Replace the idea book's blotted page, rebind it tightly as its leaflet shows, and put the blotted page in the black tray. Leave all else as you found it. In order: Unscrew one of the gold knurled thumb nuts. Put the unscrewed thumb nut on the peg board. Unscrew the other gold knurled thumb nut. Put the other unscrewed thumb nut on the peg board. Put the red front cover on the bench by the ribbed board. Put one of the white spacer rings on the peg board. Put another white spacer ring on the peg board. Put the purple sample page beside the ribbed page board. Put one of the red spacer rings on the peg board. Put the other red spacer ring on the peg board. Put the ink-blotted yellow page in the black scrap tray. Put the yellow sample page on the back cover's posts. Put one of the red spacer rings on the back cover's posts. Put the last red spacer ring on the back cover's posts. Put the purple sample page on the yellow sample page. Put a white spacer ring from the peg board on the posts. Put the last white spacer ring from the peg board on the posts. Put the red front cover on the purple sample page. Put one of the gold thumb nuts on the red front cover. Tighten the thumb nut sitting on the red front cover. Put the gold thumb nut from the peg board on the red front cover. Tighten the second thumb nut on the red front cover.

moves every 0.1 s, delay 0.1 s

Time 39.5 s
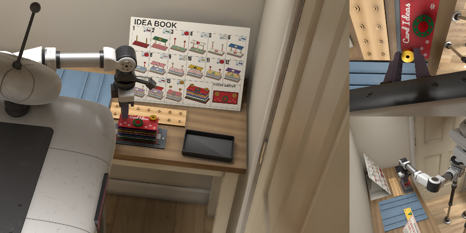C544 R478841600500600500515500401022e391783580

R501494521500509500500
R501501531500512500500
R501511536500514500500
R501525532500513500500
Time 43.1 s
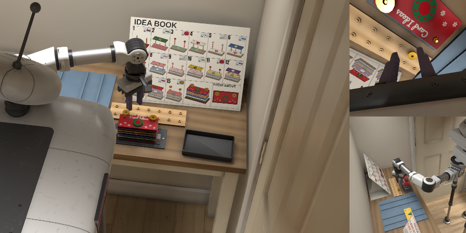C544 R487842611500600500422500437034e400789585

R512493489500536500500
R512493489500537500500
R512494489500537500500
R512494489500536500500
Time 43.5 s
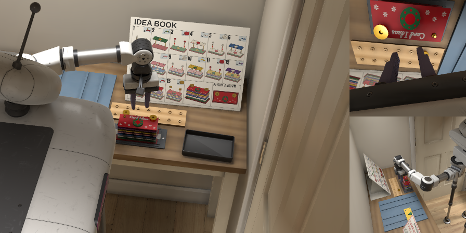C544 R492839607500600500401500485034e404789586

R512495489500536500500
R512495489500536500500
R512496489500537500500
R512496489500536500500
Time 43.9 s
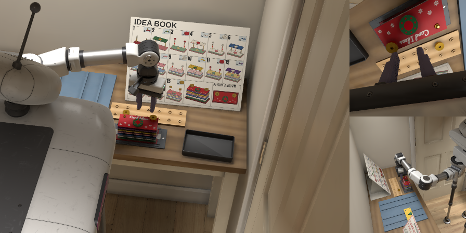C544 R497837603500600500406500535034e408790587

R512497489500536500500
R511498490500532500500
R509500492500526500500
R506501495500517500500
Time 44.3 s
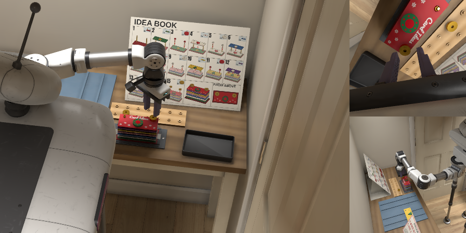C544 R501836598500600500433500574034e412791588

hold
hold
hold
R500503501500503500500
R500506501500507500500
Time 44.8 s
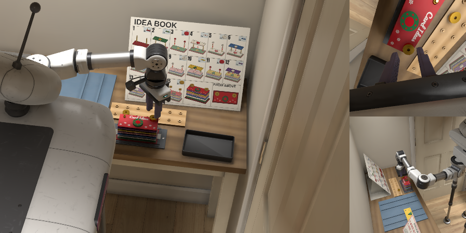C544 R502836598500600500441500581034e414791588

R500508501500509500500
R500508500500510500500
R500507500500510500500
R500508500500510500500
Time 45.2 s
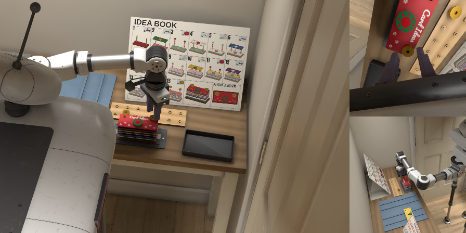C544 R502839598500600500451500587034e413793589

R500508500500509500500
R500508500500509500500
R500506500500507500500
R500504500500505500500
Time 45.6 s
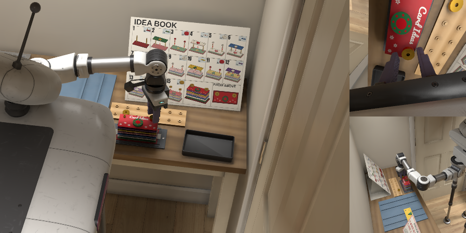C544 R502842598500600500463500593034e413795589

R500503500500504500500
R500502500500503500500
R500502500500502500500
hold
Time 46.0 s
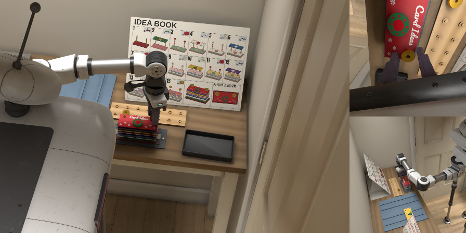C544 R502844598500600500469500595034e413796589

R500500500
R500499500500500500475
hold
hold
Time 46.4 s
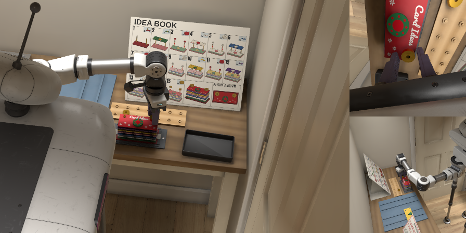C544 R502844598500600500470500595034e413796589

hold
hold
hold
hold
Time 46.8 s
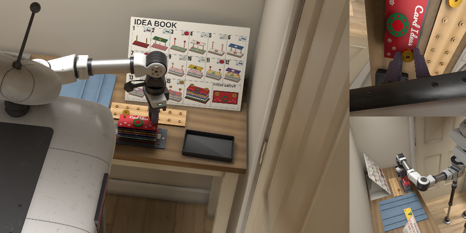C544 R502844598500600500470500595022e413796589

hold
R500500500500477500500e499502500
R500500500500454500500
R500500500500442500500
R500500500500442500500
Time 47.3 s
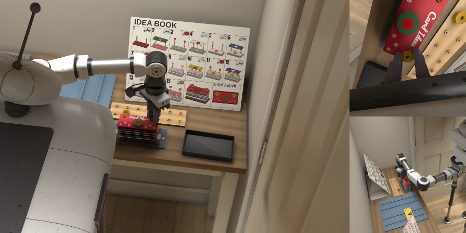C544 R502844598500600500435500576022e413796589

R500500500500442500500
R500500500500442500500
R500500500500441500500
R500500500500441500500
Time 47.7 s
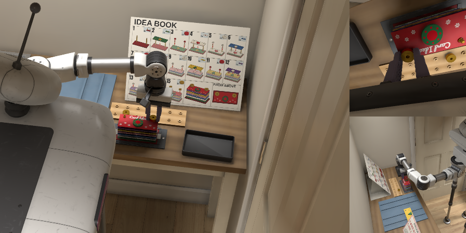C544 R502844598500600500400500504022e413793589

R500500500500442500500
R500500500500442500500e499495499
R500500500500442500500
R500500500500442500500
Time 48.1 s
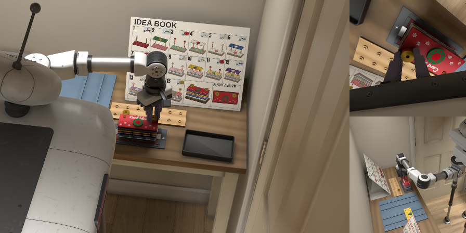C544 R502844598500600500429500430022e413790588

R500500500500442500500
R500500500500441500500
R500500500500441500500
R500500500500442500500
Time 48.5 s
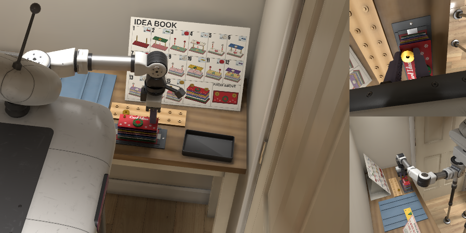C544 R502844598500600500504500400022e413786587

R500500500500442500500
R500500500500442499500e499491498
R500500500500442499500
R500500500500442500500
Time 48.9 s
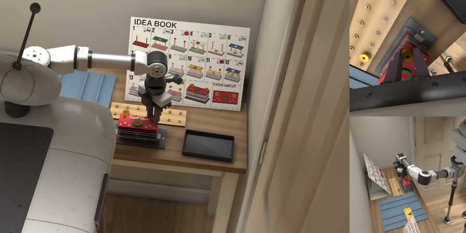C544 R502844598500600500575500434022e413782587

R500500500500441500500
R500500500500441500500
R500499500500442500500
R500499500500442499500e502490497
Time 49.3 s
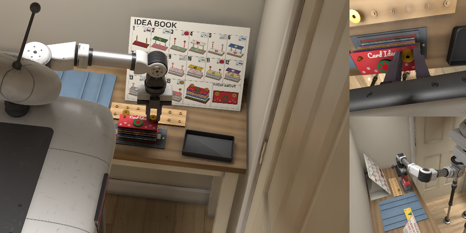C544 R502844598500600500599500511022e414777585

R500499500500442499500e500500500
R500499500500442500500e499503501
R501500500500442500500
R501500500500445500510
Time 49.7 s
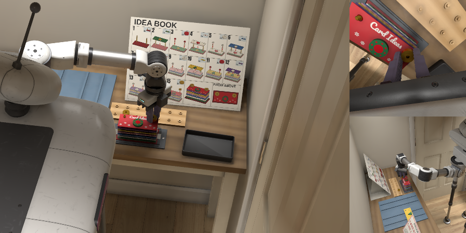C544 R502844598500600500560500580022e414775585

R501499500500464499500
hold
R500500500500498500500
hold
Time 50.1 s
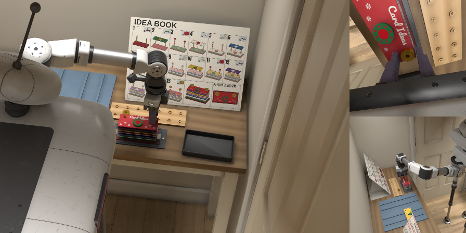C544 R503843598501600500522500598032e414772584

hold
R499500500500523500500
R499500500500546500500
R500500500500557500500
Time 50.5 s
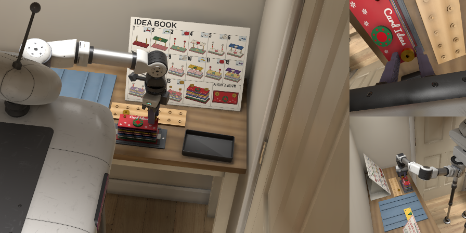C544 R502843598500600500541500591032e414773584

R500501500500558500500
R500500500500558500500e498517505
R500501500500558500500
R500500500500558500500
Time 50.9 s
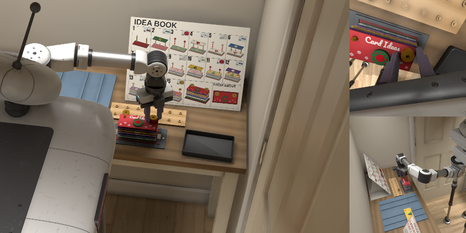C544 R502843598500600500595500532032e413779586

R500500500501559500500
R500500500500559500500
R500500500500558500500
R500501500500558500500
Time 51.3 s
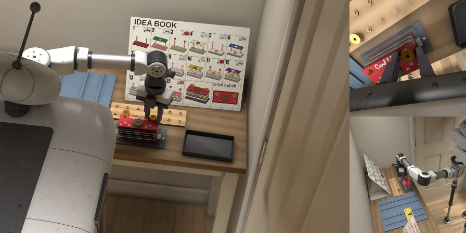C544 R502843598500600500588500452032e413784587

R500500500500558500500
R500500500500558500500
R500500500500558500500
R500501500500558500500
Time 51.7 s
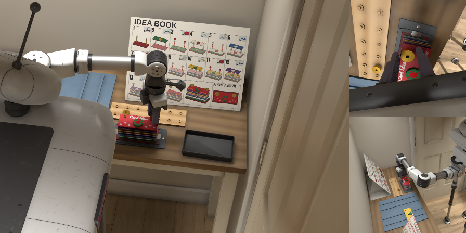C544 R502843598500600500525500403032e413787588

R500500500500558500500
R500500500500559500500
R500500500500559500500e499510501
R500500500500558500500
